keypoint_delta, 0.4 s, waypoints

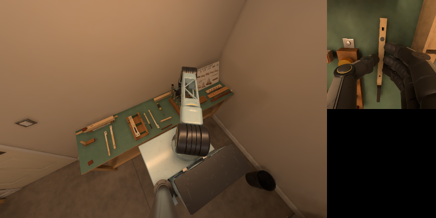R 207 1202 928, -3 100 4, -49 -5 87, 6, tips 0 -17 176, 30 13 178, 0 13 178, -30 13 178. Base. Camera 1228, 0 86 51, 100 0 0

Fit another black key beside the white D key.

R475470506497499505504500494t500519491i500490496m500489495r500490496 B500500500
